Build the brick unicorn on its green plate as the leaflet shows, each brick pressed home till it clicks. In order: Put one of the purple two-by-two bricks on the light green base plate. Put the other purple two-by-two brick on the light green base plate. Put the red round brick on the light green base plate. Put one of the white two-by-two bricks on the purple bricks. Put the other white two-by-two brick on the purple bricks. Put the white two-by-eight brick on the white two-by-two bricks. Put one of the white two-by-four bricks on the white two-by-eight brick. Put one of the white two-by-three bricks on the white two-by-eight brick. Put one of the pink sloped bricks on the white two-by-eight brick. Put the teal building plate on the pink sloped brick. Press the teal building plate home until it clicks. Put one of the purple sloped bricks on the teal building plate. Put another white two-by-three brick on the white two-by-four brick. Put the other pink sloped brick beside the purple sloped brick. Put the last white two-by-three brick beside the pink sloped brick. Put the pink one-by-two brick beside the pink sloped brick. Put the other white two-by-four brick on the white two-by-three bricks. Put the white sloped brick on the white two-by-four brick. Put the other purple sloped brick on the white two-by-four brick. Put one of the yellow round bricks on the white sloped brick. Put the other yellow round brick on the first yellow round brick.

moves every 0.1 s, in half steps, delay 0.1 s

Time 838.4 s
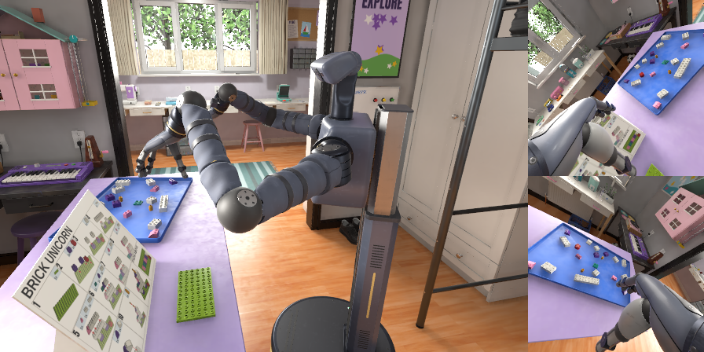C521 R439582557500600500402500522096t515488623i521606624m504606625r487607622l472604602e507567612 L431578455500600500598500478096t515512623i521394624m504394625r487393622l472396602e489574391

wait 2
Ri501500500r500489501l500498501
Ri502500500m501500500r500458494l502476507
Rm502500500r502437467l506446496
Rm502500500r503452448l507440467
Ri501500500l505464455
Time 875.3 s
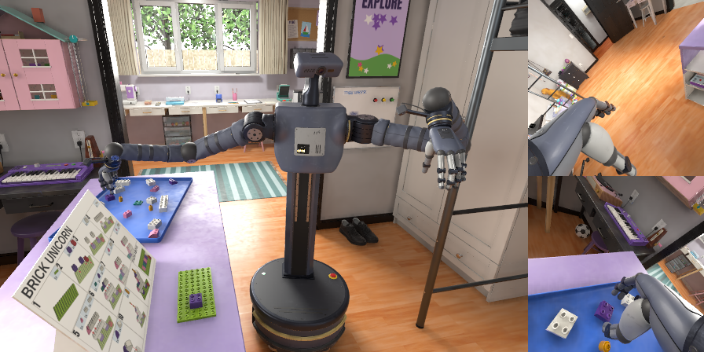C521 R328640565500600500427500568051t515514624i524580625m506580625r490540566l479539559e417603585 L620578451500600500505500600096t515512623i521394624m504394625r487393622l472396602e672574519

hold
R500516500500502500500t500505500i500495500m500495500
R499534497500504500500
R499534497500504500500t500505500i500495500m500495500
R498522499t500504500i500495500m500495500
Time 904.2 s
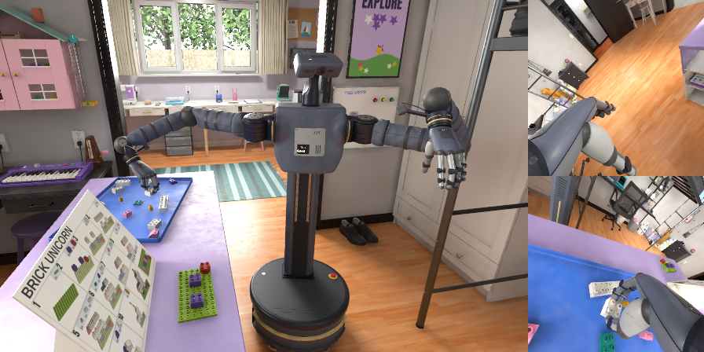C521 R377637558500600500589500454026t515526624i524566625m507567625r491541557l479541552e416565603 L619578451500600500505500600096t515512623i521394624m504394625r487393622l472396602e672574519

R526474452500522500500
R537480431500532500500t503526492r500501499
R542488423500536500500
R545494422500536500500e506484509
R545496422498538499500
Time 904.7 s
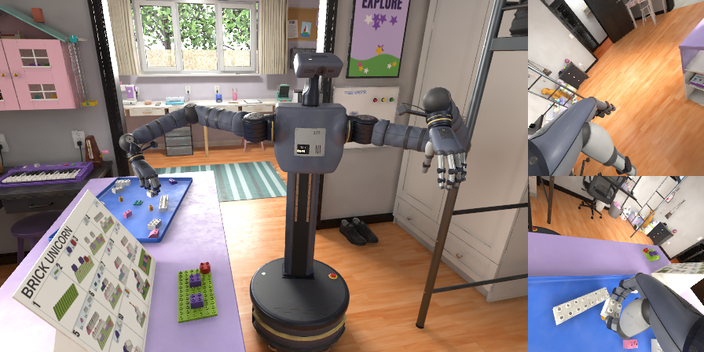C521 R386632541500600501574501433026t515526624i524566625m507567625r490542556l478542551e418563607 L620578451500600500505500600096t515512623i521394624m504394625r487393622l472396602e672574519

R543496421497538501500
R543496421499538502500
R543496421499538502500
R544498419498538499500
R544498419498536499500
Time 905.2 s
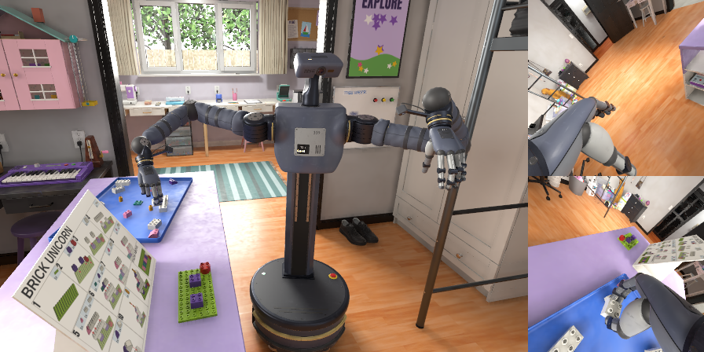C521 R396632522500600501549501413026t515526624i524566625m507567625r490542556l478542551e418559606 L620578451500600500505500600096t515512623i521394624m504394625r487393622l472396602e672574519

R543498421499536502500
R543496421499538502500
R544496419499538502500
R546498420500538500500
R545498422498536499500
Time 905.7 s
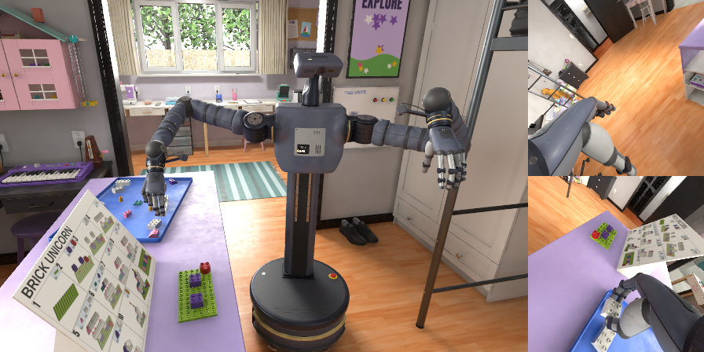C521 R410631497499600501512501401026t515526624i524566625m507567625r490542556l478542551e414554595 L620578451500600500505500600096t515512623i521394624m504394625r487393622l472396602e672574519

R544498424498536499500
R543496425500538500500
R541496422499538502500
R542496420499538502500
R542496420499540502500
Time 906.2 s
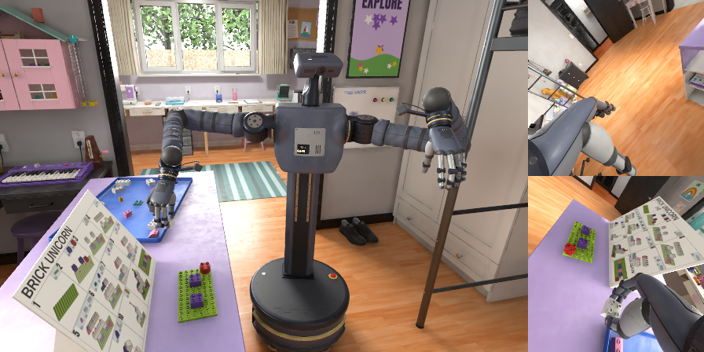C521 R422630475500600501477501403026t515526624i524566625m507567625r490542556l478542551e410563578 L620578451500600500505500600096t515512623i521394624m504394625r487393622l472396602e672574519

R542496420499540502500
R543496421499538502500e521582393
R544496419502536501500e532572390
R544496419502536501500e544560386
R545498422501538503500e554548390
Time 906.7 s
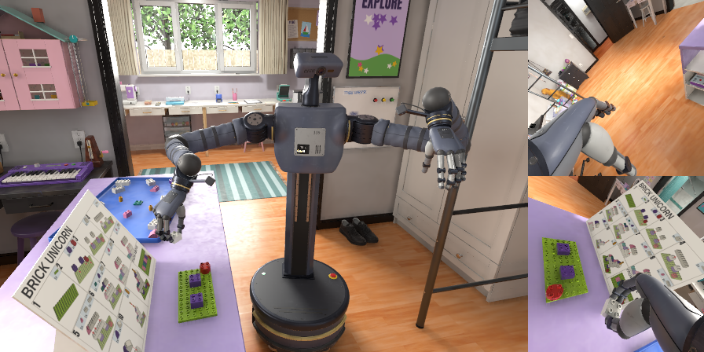C521 R433629453500600501444501417026t515526624i524566625m507567625r490542556l478542551e413586550 L619578451500600500505500600096t515512623i521394624m504394625r487393622l472396602e672574519

R545498422501538503500e563534391
R546498420499538502500
R543498421499536502500
R543498421502536501500
R545500422502538501500
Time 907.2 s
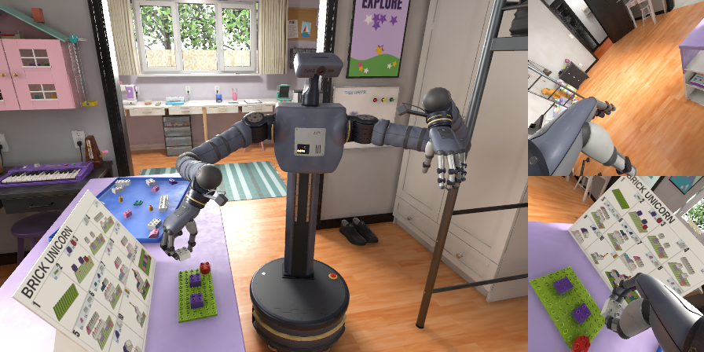C521 R445628430500600501418501443026t515526624i524566625m507567625r490542556l478542551e431595520 L620578451500600500505500600096t515512623i521394624m504394625r487393622l472396602e672574519

R546504420499538502500
R543510421499536502500
R535526434499530502500
R527542451499522502500
R513544473499512502500
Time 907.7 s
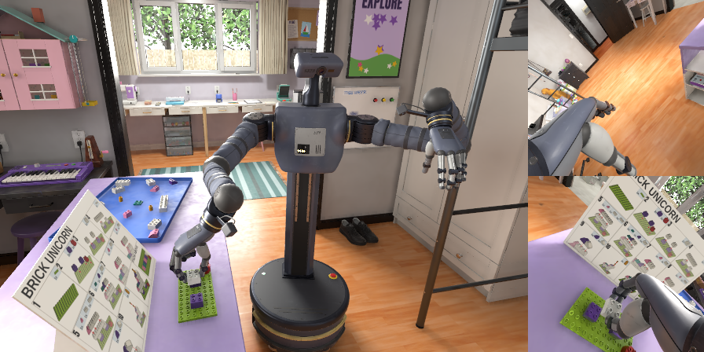C521 R457632410500600502404501472026t515526624i524566625m507567625r490542556l478542551e461591497 L620578451500600500505500600096t515512623i521394624m504394625r487393622l472396602e672574519

R501536491
R496526500
R499516502
R500508500
hold
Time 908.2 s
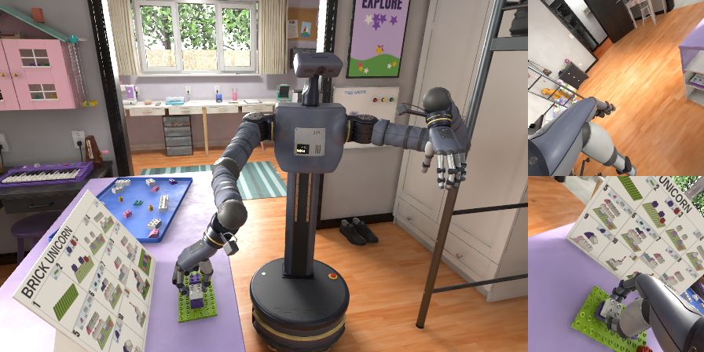C521 R458640408500600501403500475026t515526624i524566625m507567625r490542556l478542551e469591494 L619578451500600500505500600096t515512623i521394624m504394625r487393622l472396602e672574519

hold
hold
R499504502498500499500
R499506502
R500506500
R500504500
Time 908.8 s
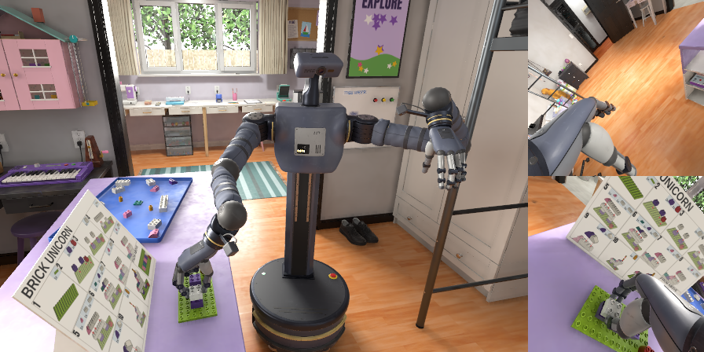C521 R458641408500600501403500475026t515526624i524566625m507567625r490542556l478542551e469592495 L620578451500600500505500600096t515512623i521394624m504394625r487393622l472396602e672574519

R501504498
hold
hold
R497502501
hold
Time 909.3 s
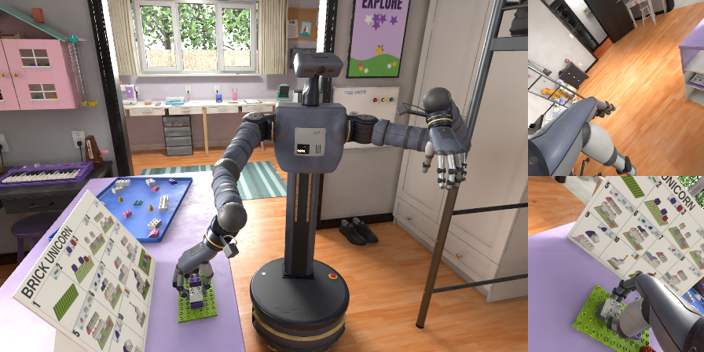C521 R458641408500600501403500475026t515526624i524566625m507567625r490542556l478542551e469592494 L620578451500600500505500600096t515512623i521394624m504394625r487393622l472396602e672574519

R498502503
hold
R501502503
R502504501
R501506498
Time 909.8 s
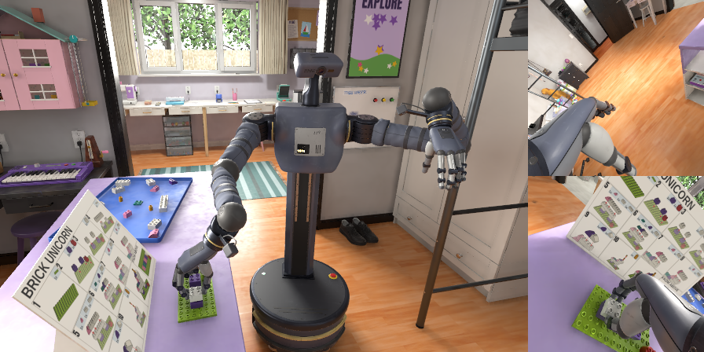C521 R458641408500600500403500475026t515526624i524566625m507567625r490542556l478542551e468593495 L620578451500600500505500600096t515512623i521394624m504394625r487393622l472396602e672574519

R501512498
R500518500
R500522500500500500500
R500520500
R500520500t504526492r500501500
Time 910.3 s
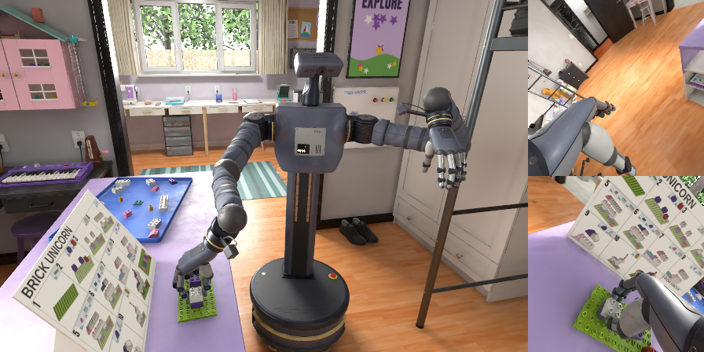C521 R458643408500600500403500475026t515525624i524566625m507566625r490542556l478542551e469593495 L620578451500600500505500600096t515512623i521394624m504394625r487393622l472396602e672574519

R501518498
R501510498
R501502498
R501502498
R501502498
hold
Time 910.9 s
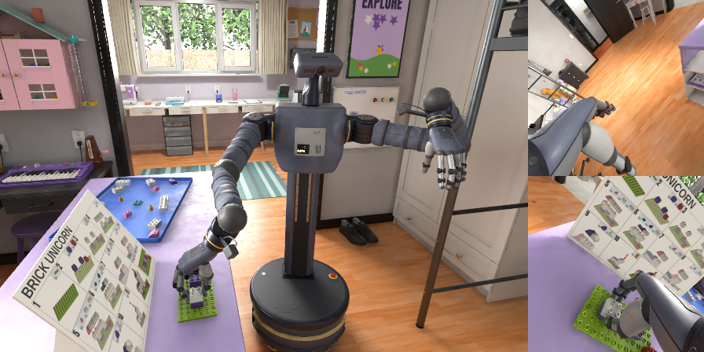C521 R458642408500600500403500475026t515525624i524566625m507566625r490543556l478542551e469593495 L620578451500600500505500600096t515512623i521394624m504394625r487393622l472396602e672574519

hold
R500500500t503520495i499490497m499490497
Rt501507499i500496499m500497499
Rt500499500i500501500m500501500
Rt500498500i500502500m500502500
R500498500t500497500i500503500m500503500
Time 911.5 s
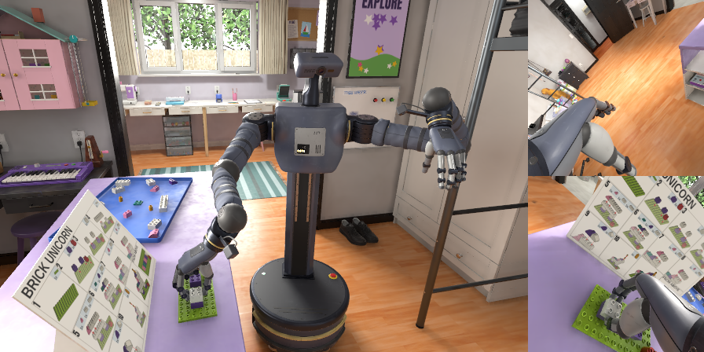C521 R458642408500600500403500475028t515524625i524567625m507567625r490543556l478542551e469593495 L620578451500600500505500600096t515512623i521394624m504394625r487393622l472396602e672574519

R500492500t500497500i500504500m500504500
R500474500t500491500i499511500m500511500r500499502l500500503
R495454504r500498506l500499503e480480502
R477440521500498500500r500499504l501498506e445482515
R456434543500494500500
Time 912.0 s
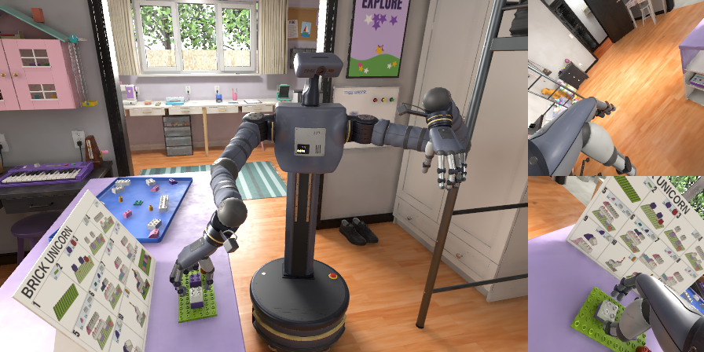C521 R457637408500600500403500475048t515515625i524578626m507578625r490542559l478541553e467591495 L620578451500600500505500600096t515512623i521394624m504394625r487393622l472396602e672574519

R440446561500492500500m499500500r500500502l500500503
R430460572501492498500l500500502
R425468576501490498500r500500502
R425472576501490498500t500501500r500500502
R425474576501490498500r500500502l500500501
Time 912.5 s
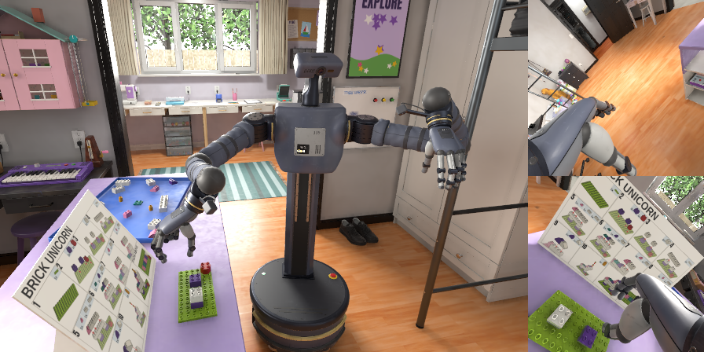C521 R441623425500600499405499468051t515513625i523580625m506580625r490541563l479540559e441591509 L619578451500600500505500600096t515512623i521394624m504394625r487393622l472396602e672574519

R425474576502490501500
R425474576502492501500r500499501
R427472574501492498500r500499501e436472585
R427474574501490498500e442470591
R427476577500490500500r500500501e451470592
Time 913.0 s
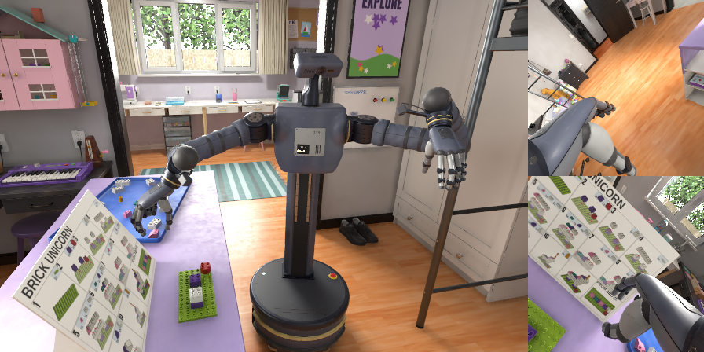C521 R421616446500600500408500460051t515514625i523580625m506580625r490540565l478539559e421588531 L619578451500600500505500600096t515512623i521394624m504394625r487393622l472396602e672574519

R427478577500490500500e456466598
R425482576501490498500e464456598
R425486576501492498500
R424490577500492500500
R424496577500490500500
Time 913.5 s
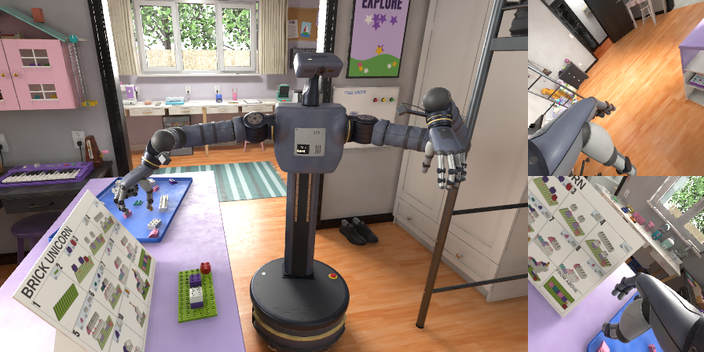C521 R401610467500600500412500452051t515514625i523580625m506580625r490540566l478540559e410577559 L619578451500600500505500600096t515512623i521394624m504394625r487393622l472396602e672574519

R424500577500490500500
R424506577500490500500
R425510576500490500500
R425514576500492500500
R424518575500492500500
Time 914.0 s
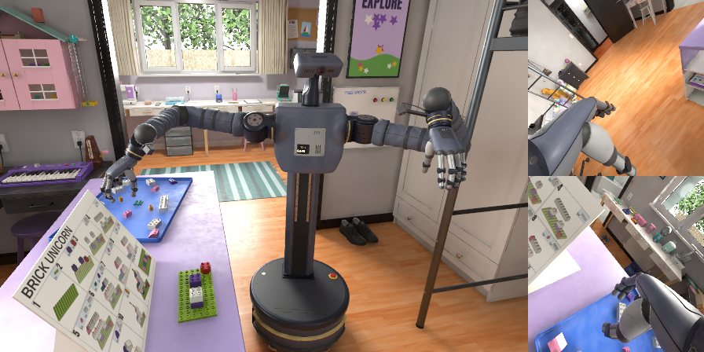C521 R380611489500600500418500443051t515514625i523580625m506580625r490540566l478540559e411558584 L620578451500600500505500600096t515512623i521394624m504394625r487393622l472396602e672574519

R425524576500490500500e514478545
R427526574500490500500
R427528574500490500500
R427530574500492500500
R427528574500492500500
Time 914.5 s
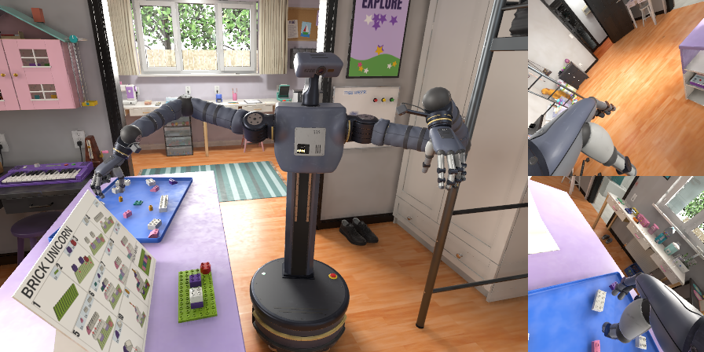C521 R359618510500600500423500436051t515514625i523580625m506580625r490540566l478540559e415552595 L620578451500600500505500600096t515512623i521394624m504394625r487393622l472396602e672574519

R428528575500490500500
R428528575499490502500
R428530572501490503500
R429534571502490501500
R433540568502492501500
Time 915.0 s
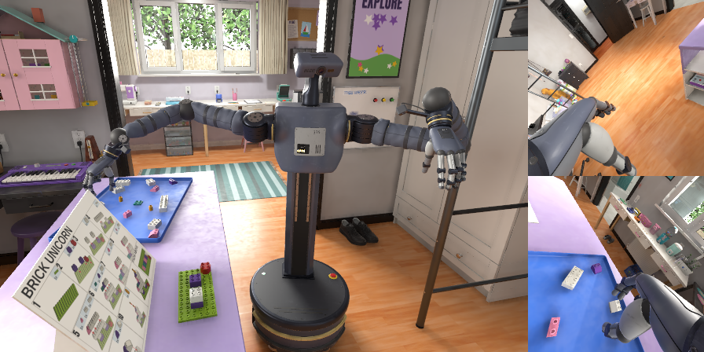C521 R339626531500600499429500430051t515514625i523580625m506580625r490540566l478540559e414558598 L620578451500600500505500600096t515512623i521394624m504394625r487393622l472396602e672574519

R446548555500492500500
R463550540500494500500
R480540520
R495526504
R499516502
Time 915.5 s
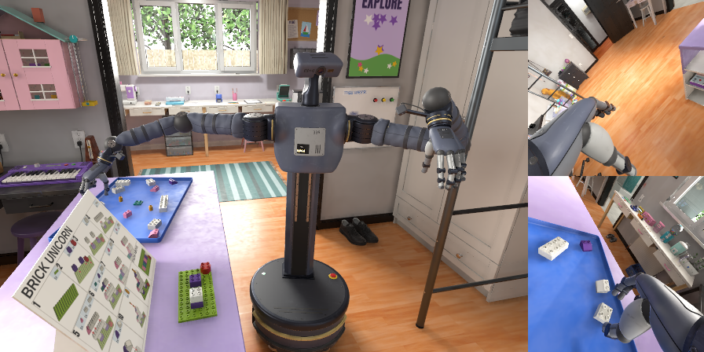C521 R326638544501600499433500425051t515514625i523580625m506580625r490540566l478540559e412570591 L619578451500600500505500600096t515512623i521394624m504394625r487393622l472396602e672574519

R501510503
R500506500
hold
hold
hold
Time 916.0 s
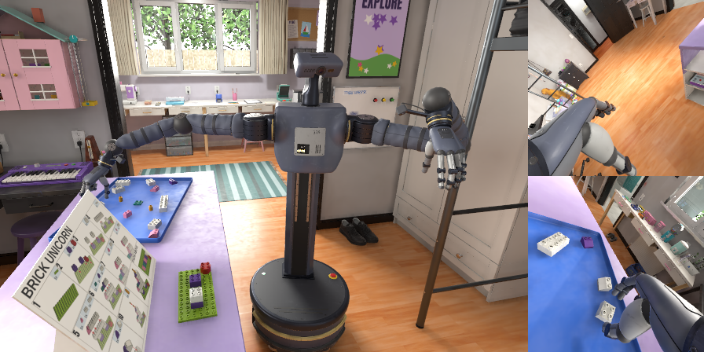C521 R326641544500600500433500426051t515514625i523580625m506580625r490540566l478540559e411571590 L619578451500600500505500600096t515512623i521394624m504394625r487393622l472396602e672574519

R502514501t500505500i500495500m500495500
R500530500
R498532499t500505500i500495500m500495500
R500522500t500505500i500495500m500495500
R502510501t500505500i500495500m500495500
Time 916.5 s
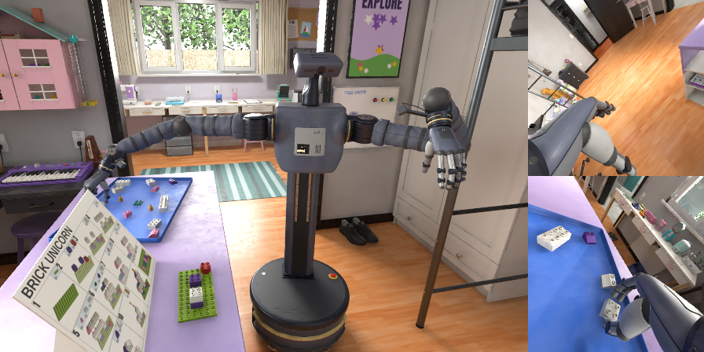C521 R326647544500600500433500426040t515519625i523574626m506574625r490540566l478540559e411573588 L619578451500600500505500600096t515512623i521394624m504394625r487393622l472396602e672574519

Rt500505500i500495500m500495500
R500500500t500505500i500495500m500495500
Rt499505500i500495500m500495500
Rt499502500i500499500m500499500
Rt501512497i500496499m500496498r500500499l501500499
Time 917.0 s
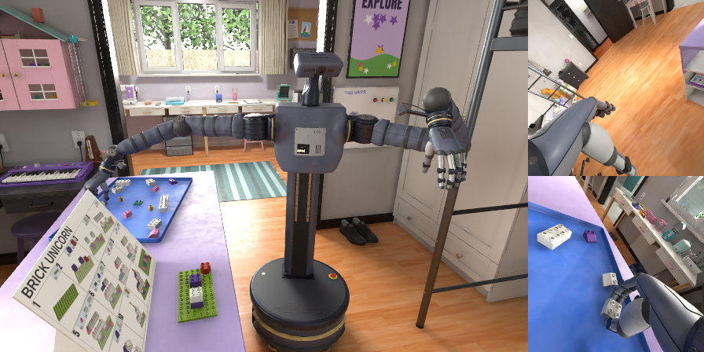C521 R326647544500600500433500426029t515524625i524568626m506567626r490540566l478540559e411573588 L620578451500600500505500600096t515512623i521394624m504394625r487393622l472396602e672574519

Rt502521493i499491497m500492496r500500497l501500497
R500500500t502527491i498487496m500488495
R500492500r500500497l500500497
R500480500i499486496m499487495r500500497
R502466501i499486496r500500497l500500498
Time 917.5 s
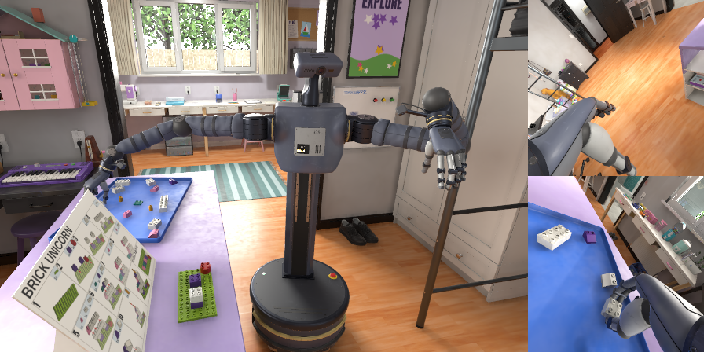C521 R326646544500600500433500426026t515526624i523567625m506568625r490540562l479540556e411573588 L619578451500600500505500600096t515512623i521394624m504394625r487393622l472396602e672574519

R502460501r500500497l501501498
R500466500
R500476500t503526491r500501497l500501498
hold
hold
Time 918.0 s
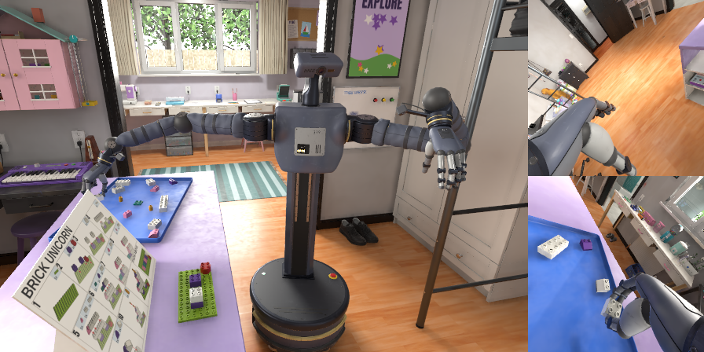C521 R326638544500600500433500426026t515526624i524567625m506567625r491541558l479541553e412570591 L620578451500600500505500600096t515512623i521394624m504394625r487393622l472396602e672574519

R500500500r499501498l500501498
hold
R501496498
R510486492r500502499
R523476482
R545474460502502501500
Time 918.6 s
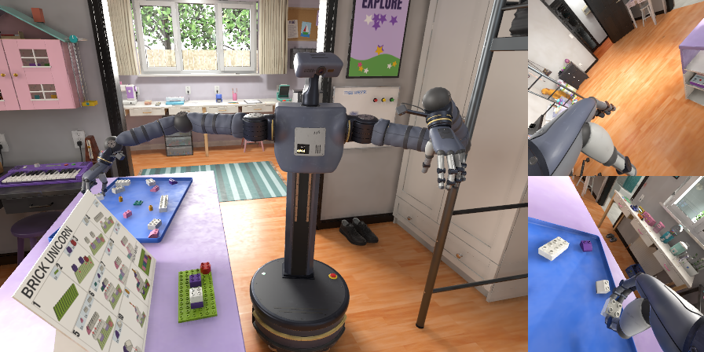C521 R327637543500600500433500426026t515526624i524567625m506567625r490542556l478542551e412569593 L619578451500600500505500600096t515512623i521394624m504394625r487393622l472396602e672574519

R564476441500506500500
R575484431
R578490429500504500500
R578494429500506500500
R578494429498506499500
